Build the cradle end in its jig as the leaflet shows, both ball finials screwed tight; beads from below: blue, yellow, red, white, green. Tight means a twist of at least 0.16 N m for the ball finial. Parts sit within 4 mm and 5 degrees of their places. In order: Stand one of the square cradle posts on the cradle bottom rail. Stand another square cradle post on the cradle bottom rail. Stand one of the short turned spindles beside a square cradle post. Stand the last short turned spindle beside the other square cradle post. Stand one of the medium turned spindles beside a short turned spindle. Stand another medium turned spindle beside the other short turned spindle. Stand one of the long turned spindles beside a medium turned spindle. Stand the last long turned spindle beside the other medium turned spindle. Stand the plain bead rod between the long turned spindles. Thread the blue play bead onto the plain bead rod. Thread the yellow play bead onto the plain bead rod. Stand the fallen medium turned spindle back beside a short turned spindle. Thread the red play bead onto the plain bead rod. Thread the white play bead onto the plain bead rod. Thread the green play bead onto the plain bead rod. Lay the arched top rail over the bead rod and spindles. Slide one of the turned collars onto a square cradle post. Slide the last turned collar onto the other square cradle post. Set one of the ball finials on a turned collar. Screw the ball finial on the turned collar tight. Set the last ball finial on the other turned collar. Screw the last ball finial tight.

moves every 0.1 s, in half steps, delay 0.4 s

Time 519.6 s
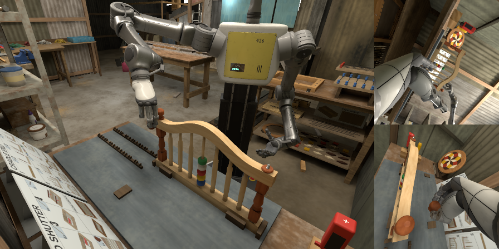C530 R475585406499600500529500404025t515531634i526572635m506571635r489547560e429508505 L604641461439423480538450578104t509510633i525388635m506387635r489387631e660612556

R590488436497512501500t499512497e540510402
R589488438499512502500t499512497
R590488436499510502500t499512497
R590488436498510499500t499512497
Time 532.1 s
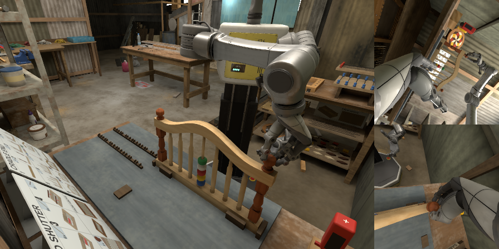C530 R560585355465594504593535490025t515529634i526571635m507570635r488547560e506521426 L605641460439423480538450578104t509510633i525388635m506387635r489387631e660612557

R492500502498610499500t500510498
R492500502499610502500t500510498e514464504
R492500502499610502500t500510498
R491500504499610502500t500511498e531474500
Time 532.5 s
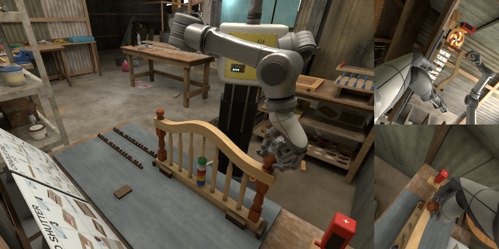C530 R560585355480594529555535424025t515529634i526572635m507570635r488547560e501513428 L604641460439423480538450578104t509510633i525388635m506387635r489387631e661612557

R491500506501610503500t500511498e539480498
R493498507501610503500t500511498e544486497
R493500507501612503500t500511497e550492496
R495500508502612501500t500511497e553498495
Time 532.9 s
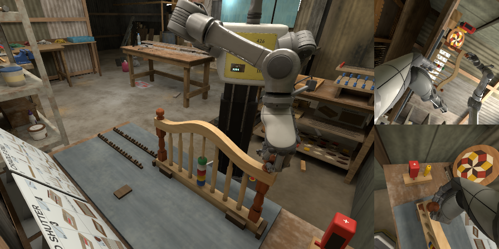C530 R560585355508594534480535408025t515529634i526571635m507570635r488547560e505506429 L604641461439423480538450578104t509510633i525388635m506387635r489387631e660612556

R496500510502610501500t500511497e551506494
R499500509501610503500t500511498e554512493
R501498510501610503500t500511498e554516493
R502500508502594501500t500505499i500497500m500498500e545518495
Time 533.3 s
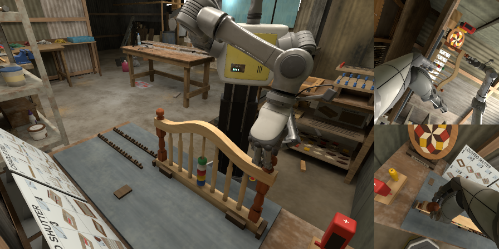C530 R559585355531594517418535455025t515529634i526571635m507570635r488547560e514503428 L604641461439423480538450578104t509510633i525388635m506387635r489387631e660612556

R503500507502564501500t500499500i500499500m500499500
R501500506502534501500i500500499m500500499
R501500503502512501500t500499499i500500499m500500499
R499500502t500499500i500501500
